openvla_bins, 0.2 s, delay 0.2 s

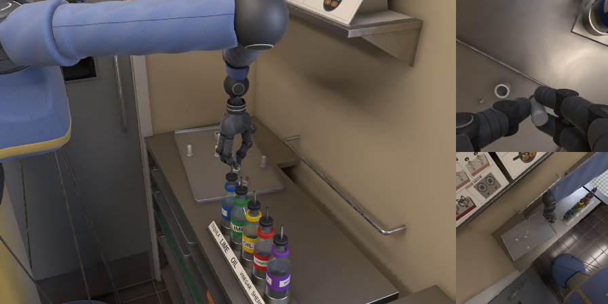R 25 26 1476, 0 87 50, -77 31 -55, 1, tips 0 -11 176, 15 12 178, -15 14 178. Base. Camera 919, 0 -86 -50

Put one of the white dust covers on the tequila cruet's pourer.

126 121 91 128 129 130 1 128 128 128 128 128 128 128 128 128 128 128 128
